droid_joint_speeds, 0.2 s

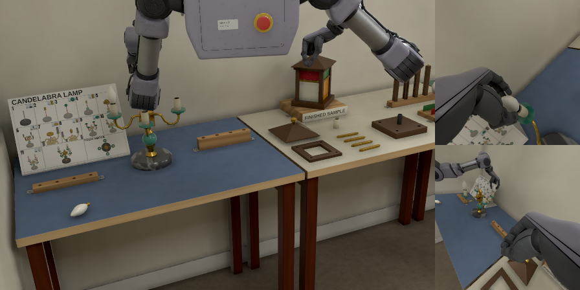R joints 4 47 129 83 -83 -6, 395 -256 376, -21 25 -94, 66 75 5, 0, tips 15 41 124, 21 52 125, 5 49 125, -12 41 60, -27 39 55. L joints 17 13 101 8 -81 11, 561 358 292, 0 -1 -100, -99 -16 0, 38, tips 16 -20 124, 23 -73 125, 5 -74 125, -11 -40 63, -27 -37 58. Torso joints 710. Base. Camera -1339 68 831, 92 1 -40, -1 -100 -5

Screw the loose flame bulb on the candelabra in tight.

[0.00, 0.00, 0.00, 0.00, -0.01, 0.00, 1.00, 0.000, 0.000, 0.000, 0.000, 0.000, 0.000, 0.000, 0.000, 0.000, 0.000, 0.000, 0.000, 0.000, 0.000, 0.000, 0.20, -0.58, -0.38, -1.59, -0.24, 1.54, 0.60, 0.000, 0.000, 0.000, 0.000, 0.000, 0.000, 0.000, 0.000, 0.000, 0.000, 0.000, 0.000, 0.001, -0.001, 0.005, 0.000, 0.000, 0.000, 0.00]
